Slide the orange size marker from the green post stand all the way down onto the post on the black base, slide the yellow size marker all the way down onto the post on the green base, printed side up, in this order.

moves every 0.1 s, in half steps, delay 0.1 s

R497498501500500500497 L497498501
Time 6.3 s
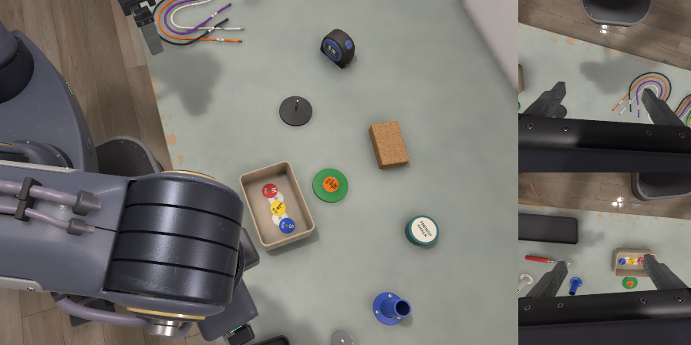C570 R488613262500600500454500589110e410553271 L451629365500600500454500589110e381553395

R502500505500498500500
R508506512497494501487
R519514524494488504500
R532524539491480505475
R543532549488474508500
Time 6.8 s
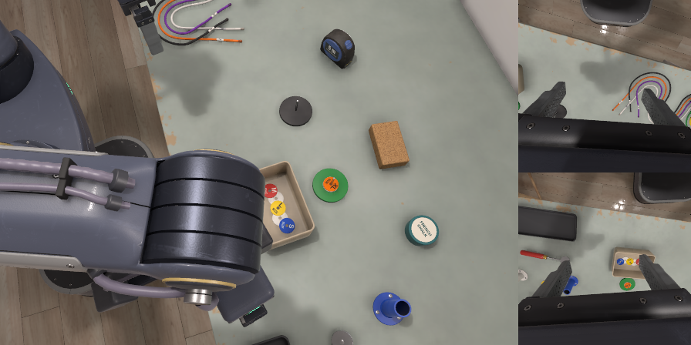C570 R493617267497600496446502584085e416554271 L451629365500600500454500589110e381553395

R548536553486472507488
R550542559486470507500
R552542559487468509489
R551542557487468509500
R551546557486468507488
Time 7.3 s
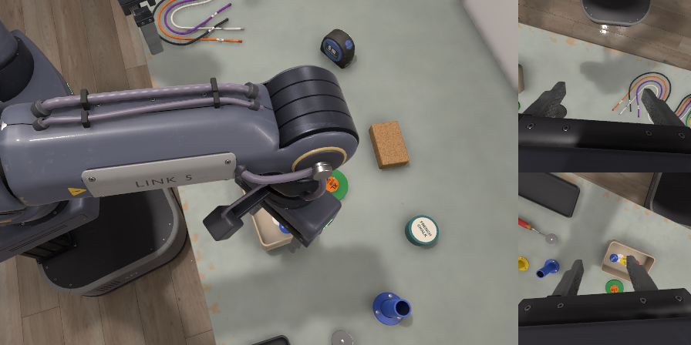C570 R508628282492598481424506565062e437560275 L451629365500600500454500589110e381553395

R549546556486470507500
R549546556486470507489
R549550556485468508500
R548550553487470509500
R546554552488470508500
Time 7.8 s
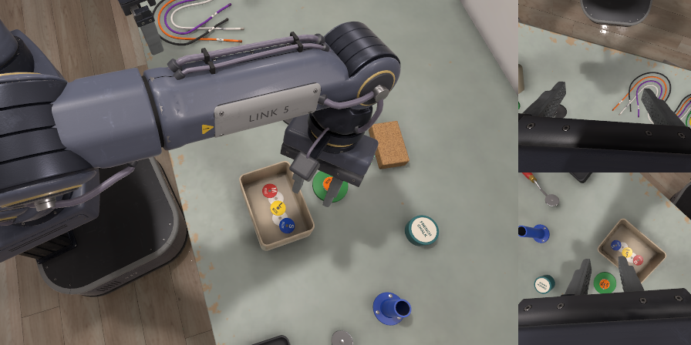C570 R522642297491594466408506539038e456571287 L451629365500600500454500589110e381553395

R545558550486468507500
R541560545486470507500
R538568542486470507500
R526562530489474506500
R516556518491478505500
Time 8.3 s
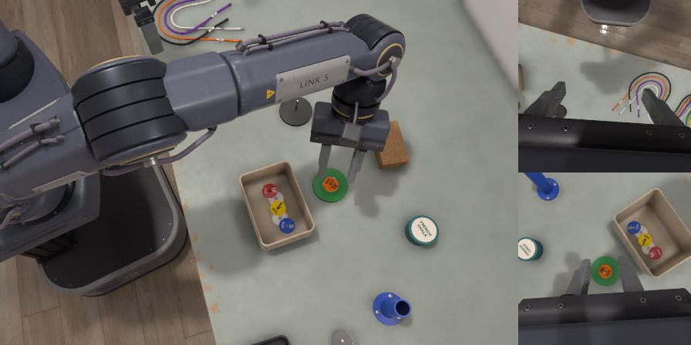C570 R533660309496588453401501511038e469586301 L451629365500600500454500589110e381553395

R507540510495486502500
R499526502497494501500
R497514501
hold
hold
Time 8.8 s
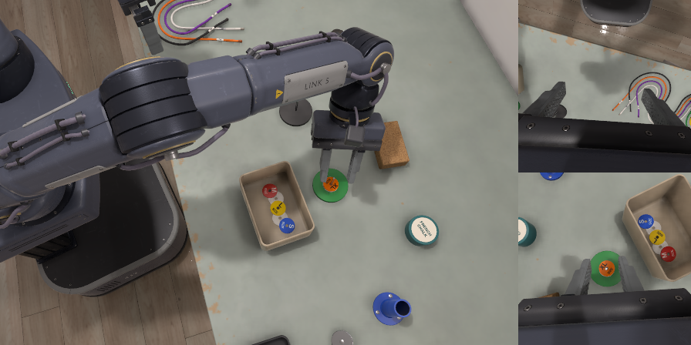C570 R535667310498587450400500505038e471590303 L451629365500600500454500589110e381553395

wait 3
R496496500
hold
hold
R497498501
R497506501
R497518501
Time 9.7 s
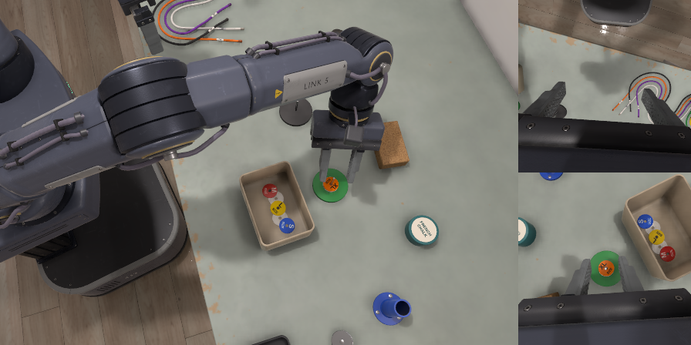C570 R534667310498587450400500505038e471590303 L451629365500600500454500589110e381553395

R496532498
R496540498
R498538499
R497532501
R497522501
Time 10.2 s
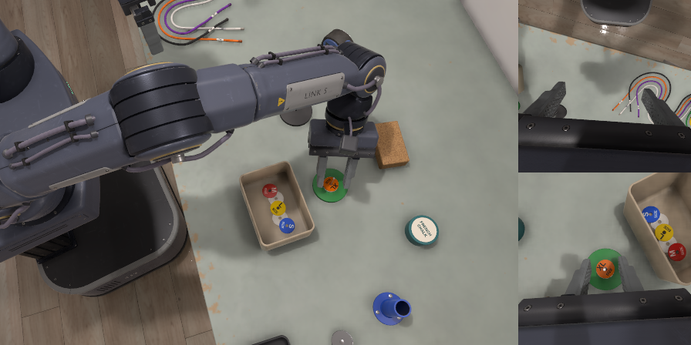C570 R534676310498587450400500505038e473594304 L451629365500600500454500589110e381553395

R498512499
R498506499
R497504501
hold
L497500501
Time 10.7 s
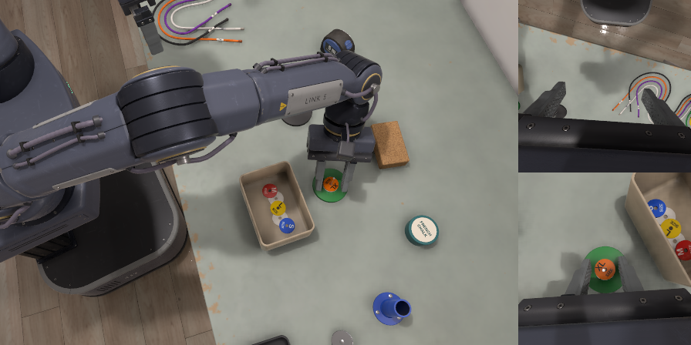C570 R534680310498587450400500505038e474595304 L451629365500600500454500589110e381553395

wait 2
R497496501
R497494501
R498492499
R498492499
hold
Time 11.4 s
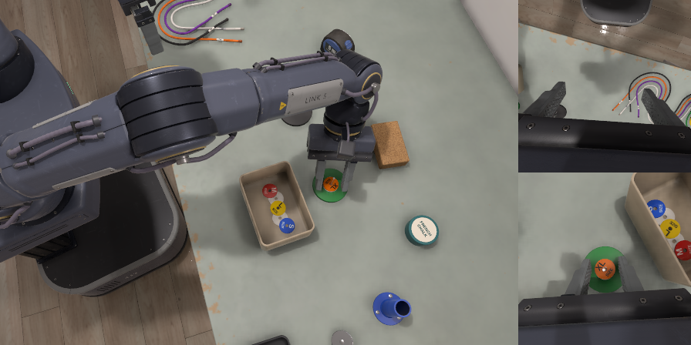C570 R534679310498587450400500505038e474594304 L451629365500600500454500589110e381553395

R497496501
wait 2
R498498499500500500487
hold
R497498501
hold
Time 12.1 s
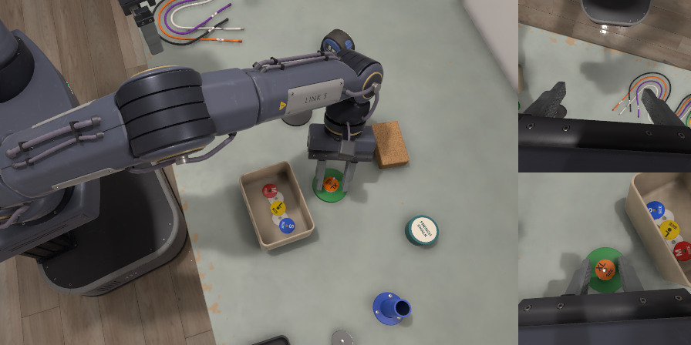C570 R534678309498587450400500505036e473594304 L451629365500600500454500589110e381553395

hold
hold
R498498499500500500496
hold
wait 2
R497486501
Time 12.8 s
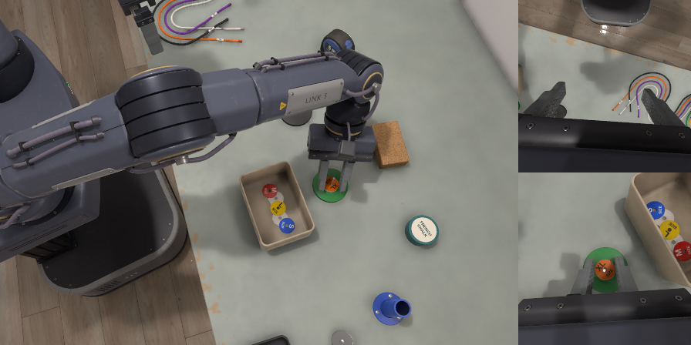C570 R534679309497587450400500505029e474594304 L451629365500600500454500589110e381553395

R497474501e497494492
R497464501
R498460499
R498458504
R496458505500498500500
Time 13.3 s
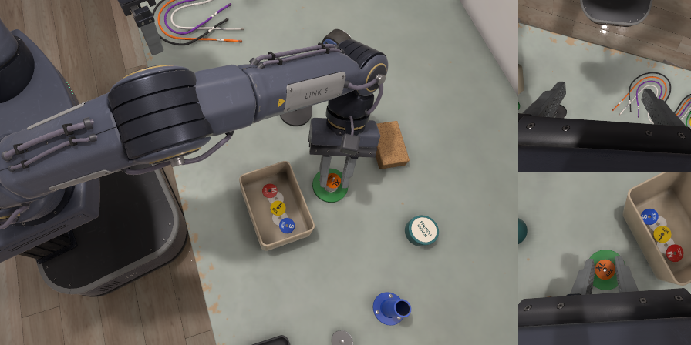C570 R534671310497587450400500505029e472591303 L451629365500600500454500589110e381553395

R491460520500494500500
R482462543500488500500
R472470571498480499500
R465480590498476499500
R463490600500476500500
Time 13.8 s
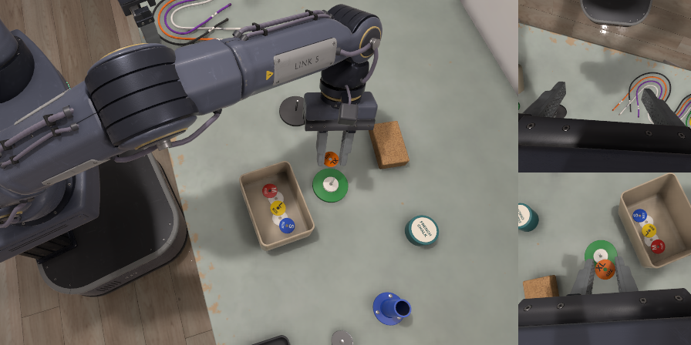C570 R530662322504586450400500492029e467585308 L451629365500600500454500589110e381553395

R463498600502476501500
R463506600500476500500
R466512588500478500500
R473520567500482500500
R484526539500488500500
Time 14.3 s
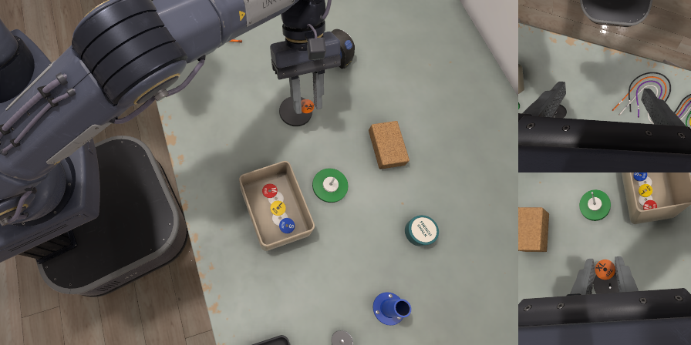C570 R521663348514586452404500471029e464585320 L451629365500600500454500589110e381553395

R492524516
R496518505503498499500
hold
R498500499
hold
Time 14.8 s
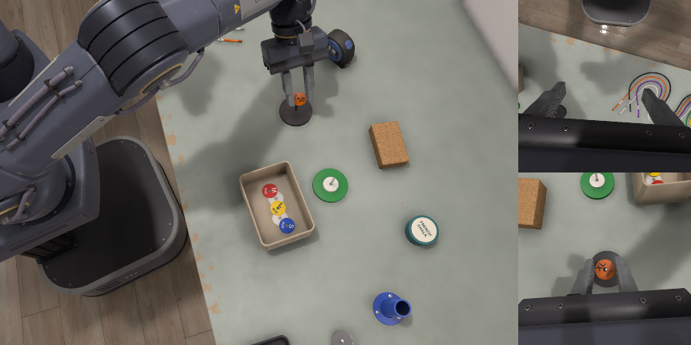C570 R519668351517587453406500467029e465586322 L451629365500600500454500589110e381553395

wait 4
R496502500
R496506500e507508499
R496508498
R498508499
R497508501
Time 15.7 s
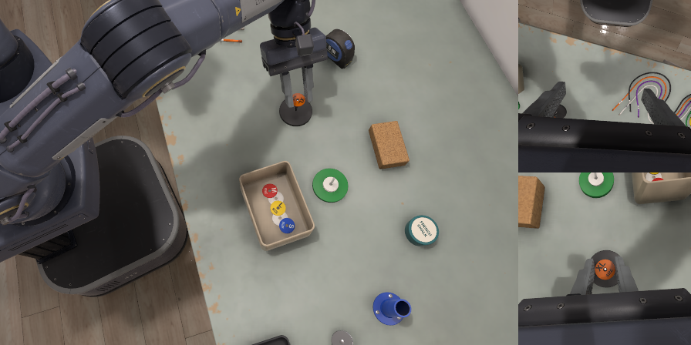C570 R519670351517587453406500467029e466587321 L451629365500600500454500589110e381553395

R498508499
R498508499
R498510499
R497510501
R497508501
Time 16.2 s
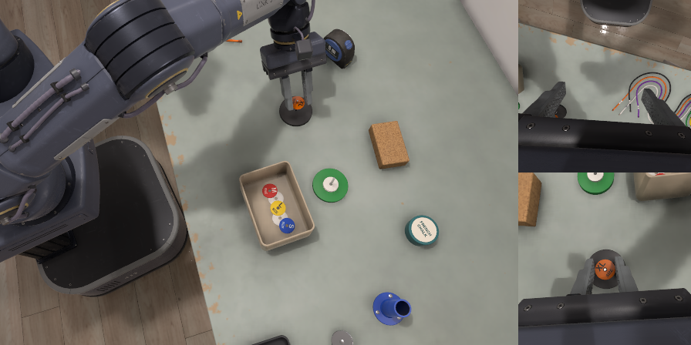C570 R519673351517587453406500467029e466589322 L451629365500600500454500589110e381553395

R497508501
R498508499
R498508499
R498508499
R498510499
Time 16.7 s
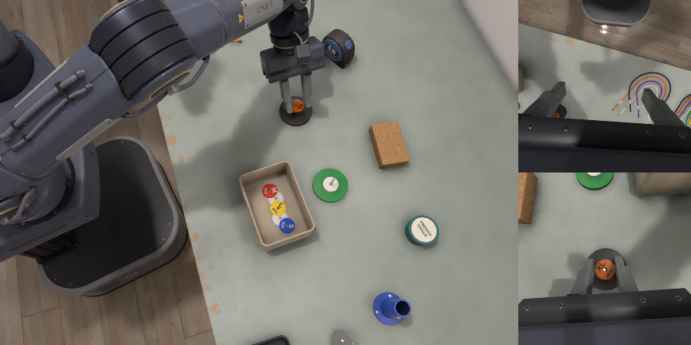C570 R519675351517587453406500467029e467590322 L451629365500600500454500589110e381553395

R498510499
R499508502
R499508502
R498510499
R498508499
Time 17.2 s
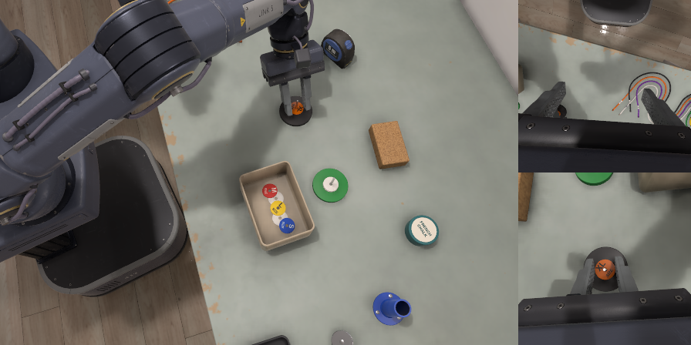C570 R519678351517587453406500467029e468591323 L451629365500600500454500589110e381553395

R498504499
hold
hold
R498498499500500500510
R498498499500500500509
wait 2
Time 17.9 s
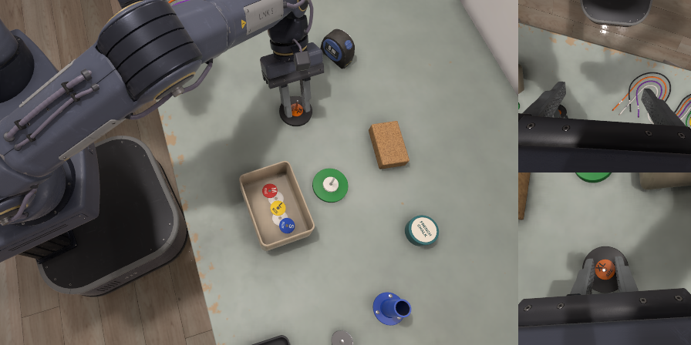C570 R519679351516587453406500467030e468592323 L451629365500600500454500589110e381553395

hold
hold
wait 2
R497488501
R497474501
R498456499
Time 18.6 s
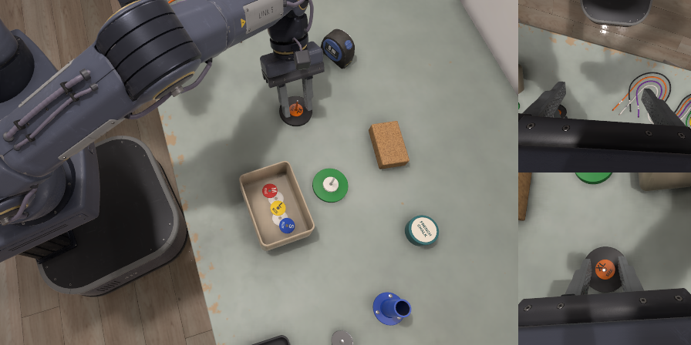C570 R519677351517587453406500467038e467591323 L451629365500600500454500589110e381553395

R499444497
R495440487
R493444472
R489452444
R483464422502500501500
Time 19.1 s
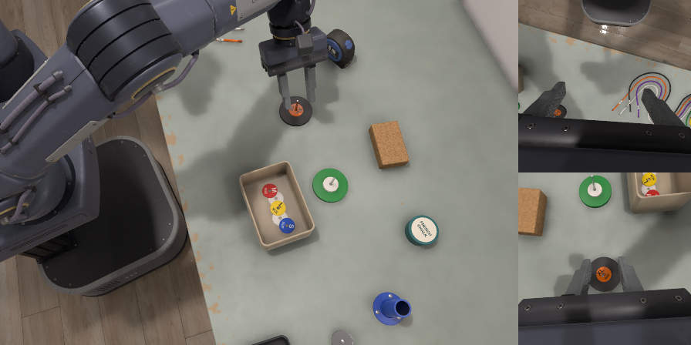C570 R518663344517587453406500467038e463581315 L451629365500600500454500589110e381553395

R481472407504500502500
R480482405
R481490403502500501500e475468426
R480494400
R481498403502500501500
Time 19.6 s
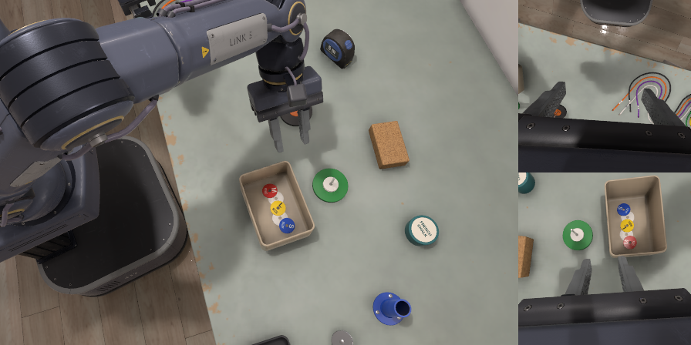C570 R513658318516588456406501467038e455570295 L451629365500600500454500589110e381553395

R481504403
R482512419502500501500
R486516436
R490518460501502503500
R495516482
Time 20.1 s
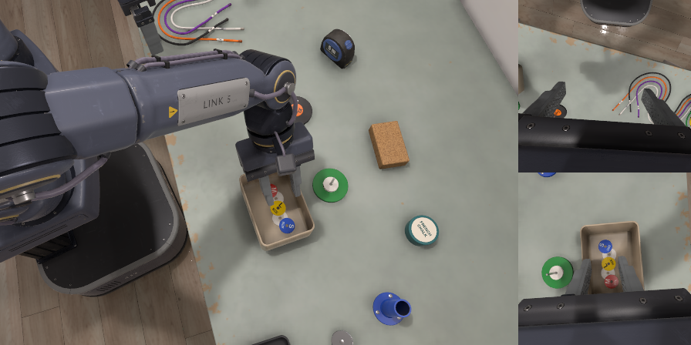C570 R509662298515589457406500467038e449566284 L451629365500600500454500589110e381553395

R497510497500500500500
hold
hold
hold
R497506501
R497516501
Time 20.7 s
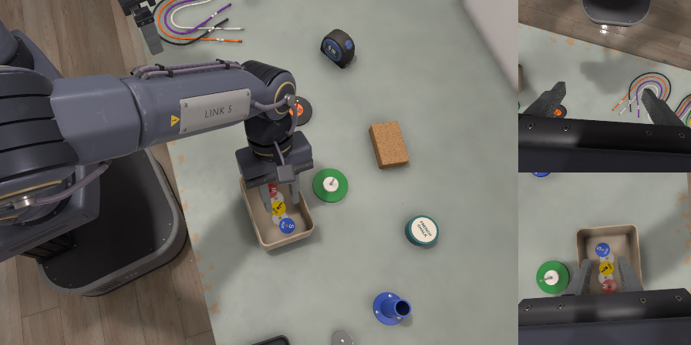C570 R509664297515589457406500467038e450566284 L451629365500600500454500589110e381553395

R497528503
R497536503
R497540501
R499540502
R497534501
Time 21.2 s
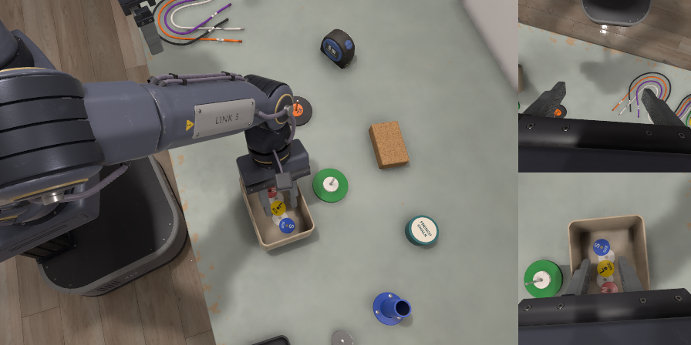C570 R509675298515589457406500467038e455570286 L451629365500600500454500589110e381553395

R497528501
R497518501
R497510501
R497504501
hold
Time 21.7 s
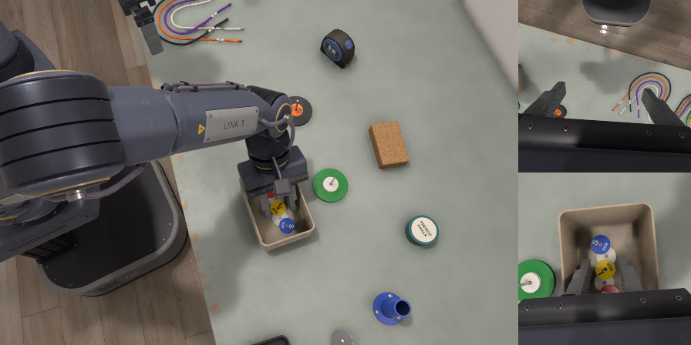C570 R509680298515589457406500467038e457572287 L451629365500600500454500589110e381553395

hold
R497498501500500500487
hold
hold
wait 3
R498488499
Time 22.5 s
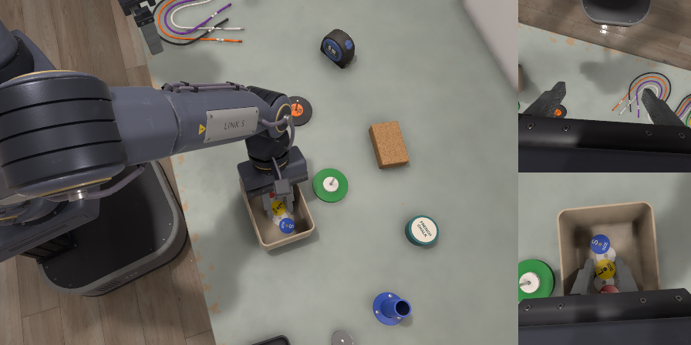C570 R509680298515589457406500467029e457572287 L451629365500600500454500589110e381553395

R498474499
R497456501
R499444502
R499440502
R503448503500504500500
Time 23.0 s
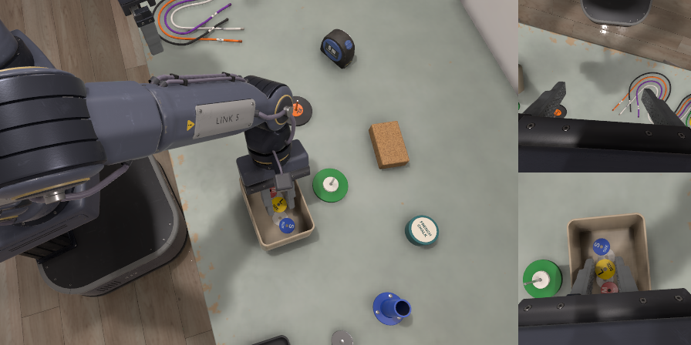C570 R509670298515589457406500467029e451567285 L451629365500600500454500589110e381553395

R519458511500512500500
R541470521500520500500
R563482531498526499500
R577492538498532499500
R577504538500532500500e568570549
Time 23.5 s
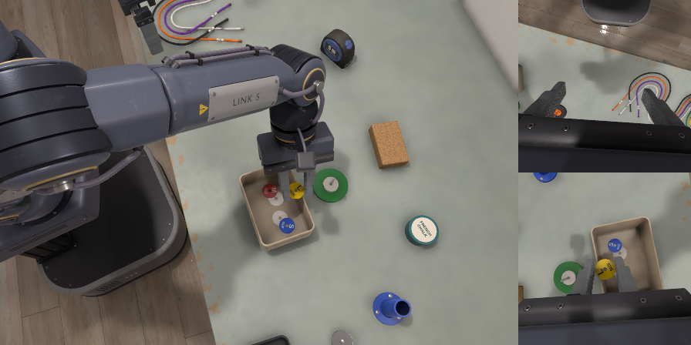C570 R521661303507589455401499484029e460575293 L451629365500600500454500589110e381553395

R568514534501528498500e561574544
R545522521499520497500
R524524511499512497500
R509520504
R501516503501502498500
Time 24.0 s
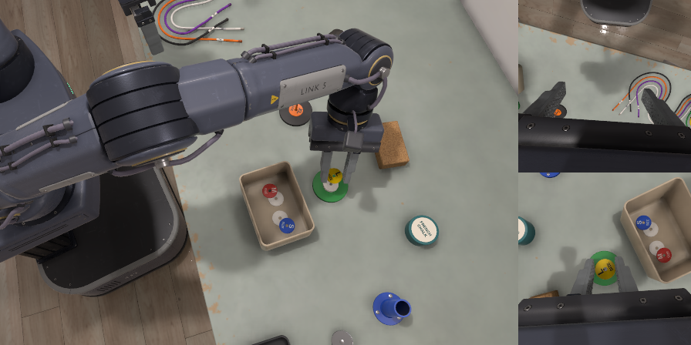C570 R534667309498589455400500504029e470588301 L451629365500600500454500589110e381553395

hold
hold
hold
R498500499
R498502499
R497504501
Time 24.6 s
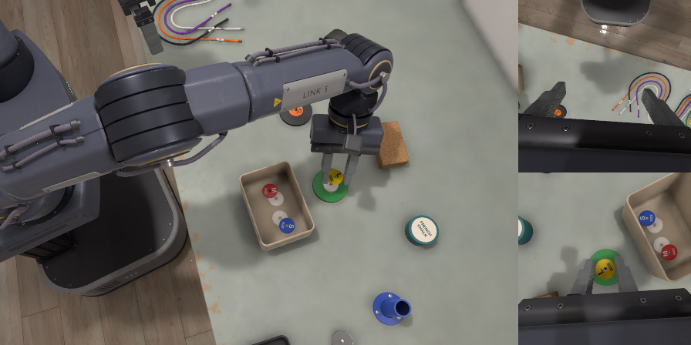C570 R534669310498589455400500505029e471589301 L451629365500600500454500589110e381553395

R497506501
R497508501
R497508501
R497508501
R498508499
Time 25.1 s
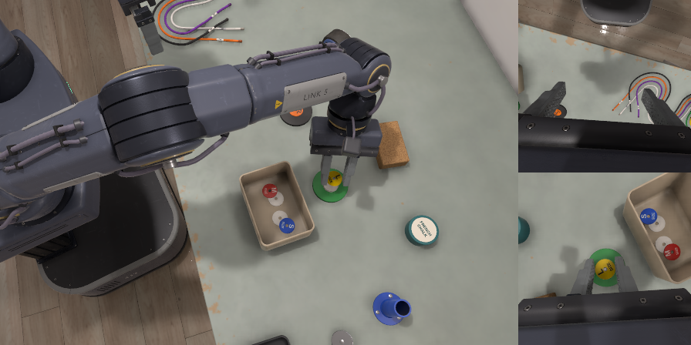C570 R534671310498589455400500505029e471590301 L451629365500600500454500589110e381553395

R498508499
R497508501
R497508501
R498508499
R498510499
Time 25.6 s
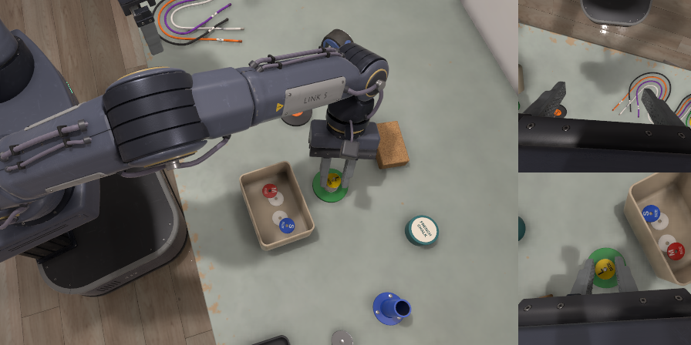C570 R534674310498589455400500505029e472591301 L451629365500600500454500589110e381553395

R497508501
R497508501
R497508501
R497510501
R498508499
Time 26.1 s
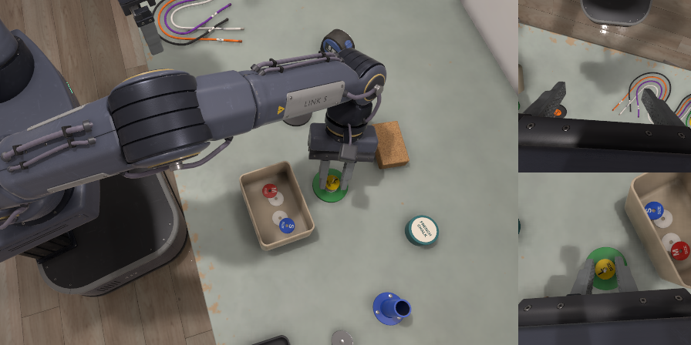C570 R534677310498589455400500505029e473592301 L451629365500600500454500589110e381553395

R498506499
R497504501
hold
hold
hold
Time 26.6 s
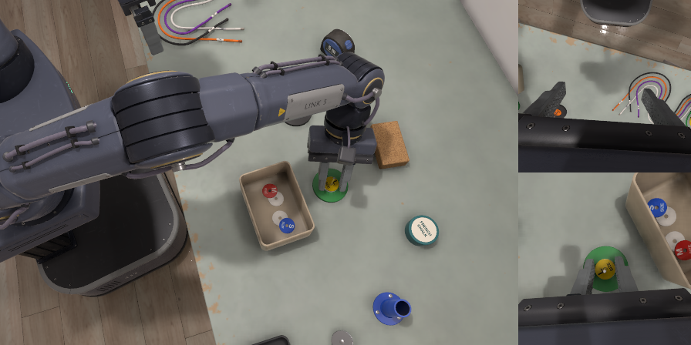C570 R534679310498589455400500505029e473593302 L451629365500600500454500589110e381553395

R498498499500500500510
R498498499500500500509
hold
R497496501
hold
hold
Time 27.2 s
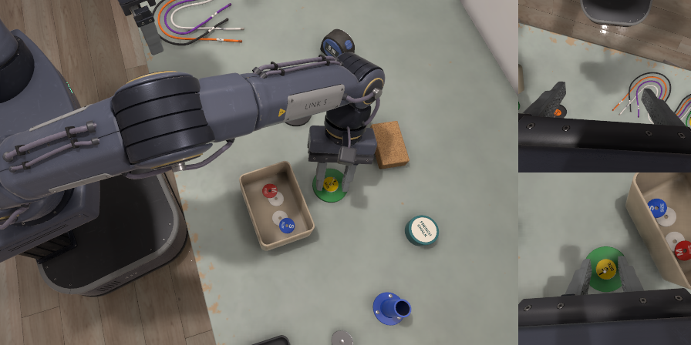C570 R534679310498589455400500505038e473593302 L451629365500600500454500589110e381553395

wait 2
R497488501
R497474501
R497454501
R496438500
R483432494
